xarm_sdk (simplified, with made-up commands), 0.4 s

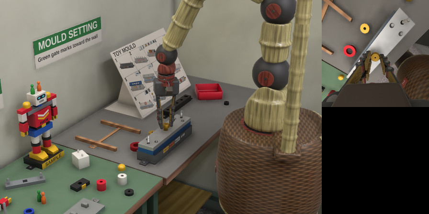R 410 -136 109, 0 0 -100, -95 -32 0, 27. Base. Camera 149 1698 1017, 14 -90 -42, -99 -15 0
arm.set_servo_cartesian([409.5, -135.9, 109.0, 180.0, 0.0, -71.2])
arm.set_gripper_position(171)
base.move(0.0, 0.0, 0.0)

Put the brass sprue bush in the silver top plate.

arm.set_servo_cartesian([409.9, -136.3, 96.6, 180.0, 0.0, -71.2])
arm.set_gripper_position(123)
base.move(0.1, -0.2, 0.0)
